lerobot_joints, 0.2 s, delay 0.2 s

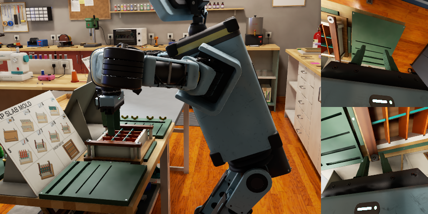R joints 105 30 -93 91 -96 84 -118, 523 -138 76, -1 0 -100, 0 100 0, 31. L joints 138 62 -114 136 -81 82 -109, 347 256 183, -1 0 -100, 0 100 0, 50. Torso joints 445. Base. Camera -27 1306 555, 19 -95 -26, -98 -19 -2
{"right_j1.pos": 104.9, "right_j2.pos": 29.7, "right_j3.pos": -93.1, "right_j4.pos": 90.7, "right_j5.pos": -96.3, "right_j6.pos": 83.8, "right_j7.pos": -118.5, "right_grip.pos": 28, "left_j1.pos": 138.5, "left_j2.pos": 62.0, "left_j3.pos": -113.5, "left_j4.pos": 135.6, "left_j5.pos": -81.1, "left_j6.pos": 81.6, "left_j7.pos": -109.4, "left_grip.pos": 45, "t1.pos": 444.9, "forward.pos": 0.0, "left.pos": 0.0, "turn_left.pos": 0.0}

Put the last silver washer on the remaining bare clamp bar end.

{"right_j1.pos": 105.4, "right_j2.pos": 29.8, "right_j3.pos": -92.8, "right_j4.pos": 91.0, "right_j5.pos": -95.9, "right_j6.pos": 84.3, "right_j7.pos": -118.4, "right_grip.pos": 33, "left_j1.pos": 138.5, "left_j2.pos": 62.0, "left_j3.pos": -113.5, "left_j4.pos": 135.6, "left_j5.pos": -81.1, "left_j6.pos": 81.6, "left_j7.pos": -109.4, "left_grip.pos": 45, "t1.pos": 444.9, "forward.pos": 0.0, "left.pos": 0.0, "turn_left.pos": 0.0}
